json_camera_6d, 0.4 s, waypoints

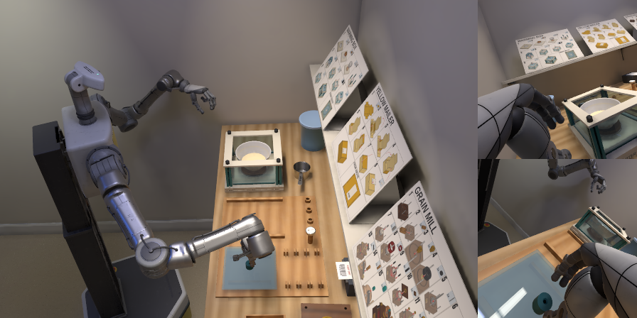R 39 366 1686, 5 74 67, -24 -64 73, 45, tips 14 20 134, 26 82 136, 7 82 135, -11 43 72. L -157 -245 2220, 42 89 18, -87 33 38, 40, tips 14 -23 134, 26 -79 135, 7 -79 135, -11 -43 71. Base. Camera 1432, -6 -78 -63
{"right": {"position": [0.039, 0.366, 1.686], "rotation": [-0.969, 0.196, -0.152, -0.244, -0.640, 0.728], "gripper": 0.045, "thumb": [0.014, 0.020, 0.134], "index": [0.026, 0.082, 0.136], "middle": [0.007, 0.082, 0.135], "ring": [-0.011, 0.043, 0.072]}, "left": {"position": [-0.157, -0.245, 2.220], "rotation": [-0.277, 0.314, -0.908, -0.865, 0.329, 0.378], "gripper": 0.040, "thumb": [0.014, -0.023, 0.134], "index": [0.026, -0.079, 0.135], "middle": [0.007, -0.079, 0.135], "ring": [-0.011, -0.043, 0.071]}, "base": [0.000, 0.000, 0.000]}

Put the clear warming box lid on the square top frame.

{"right": {"position": [0.041, 0.396, 1.710], "rotation": [-0.969, 0.196, -0.152, -0.244, -0.640, 0.728], "gripper": 0.045, "thumb": [0.013, 0.020, 0.134], "index": [0.025, 0.082, 0.136], "middle": [0.007, 0.082, 0.135], "ring": [-0.011, 0.044, 0.071]}, "left": {"position": [-0.157, -0.245, 2.220], "rotation": [-0.277, 0.313, -0.908, -0.865, 0.330, 0.378], "gripper": 0.039, "thumb": [0.014, -0.023, 0.134], "index": [0.026, -0.079, 0.135], "middle": [0.007, -0.079, 0.135], "ring": [-0.011, -0.043, 0.071]}, "base": [0.000, 0.000, 0.000]}
